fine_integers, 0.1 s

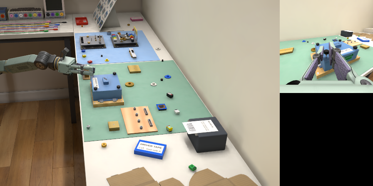R 841 0 880, 90 -42 -7, -42 -91 0, 14. Base. Camera 771 -1515 1578, 18 86 -48, 98 -19 2
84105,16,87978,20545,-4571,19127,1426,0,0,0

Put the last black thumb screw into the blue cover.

84105,16,87727,20576,-4529,19148,925,22,-11,0
